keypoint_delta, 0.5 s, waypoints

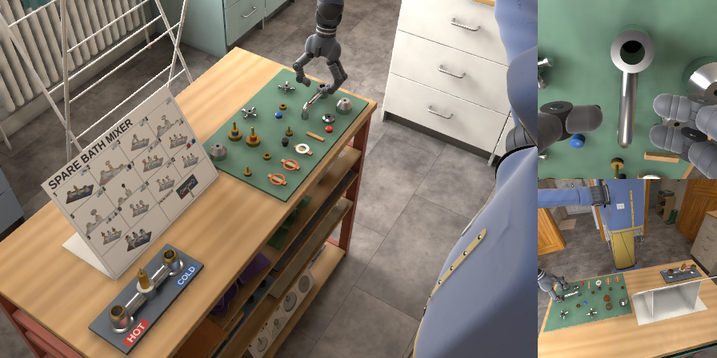R 139 1120 1393, -11 97 -20, 88 0 -48, 42, tips 0 -33 159, 15 32 160, -15 32 160. Base. Camera 1192, -1 74 67, 100 1 0

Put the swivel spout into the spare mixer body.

R502544500507501497491500505t500505500i500494500m500494500 B500500500
